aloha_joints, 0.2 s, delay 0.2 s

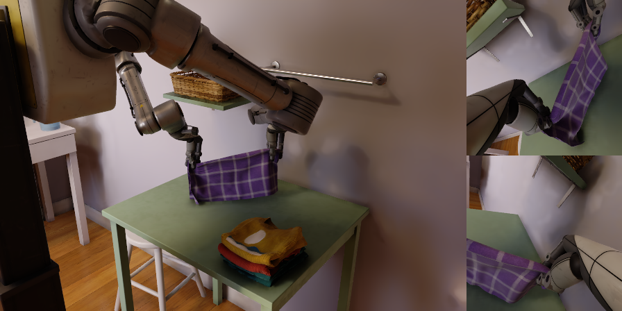R joints 50 36 -68 80 47 -41 24, 726 -120 160, 0 0 -100, 80 60 0, 0, tips 17 43 135, 26 53 136, 8 54 137, -11 51 131. L joints 70 32 -118 112 21 -79 140, 530 74 137, 0 0 -100, -96 -27 0, 0, tips 18 -46 135, 26 -57 136, 5 -53 137, -11 -51 131. Torso joints 907. Base. Camera -352 -831 662, 72 59 -36, 64 -77 0
[1.216, 0.555, -2.051, 1.950, 0.374, -1.381, 2.435, 0.00, 0.018, -0.046, 0.135, 0.026, -0.057, 0.136, 0.005, -0.053, 0.137, -0.011, -0.051, 0.131, 0.865, 0.625, -1.184, 1.397, 0.817, -0.708, 0.427, 0.00, 0.017, 0.043, 0.135, 0.026, 0.053, 0.136, 0.008, 0.054, 0.137, -0.011, 0.051, 0.131, 0.907, 0.000, 0.000, 0.000]

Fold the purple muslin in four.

[1.187, 0.481, -2.021, 1.883, 0.414, -1.418, 2.450, 0.00, 0.021, -0.077, 0.120, 0.020, -0.036, 0.127, 0.006, -0.042, 0.130, -0.011, -0.051, 0.131, 0.832, 0.638, -1.177, 1.369, 0.812, -0.665, 0.410, 0.00, 0.021, 0.075, 0.120, 0.020, 0.035, 0.127, 0.006, 0.042, 0.131, -0.011, 0.051, 0.131, 0.907, 0.000, 0.000, 0.000]
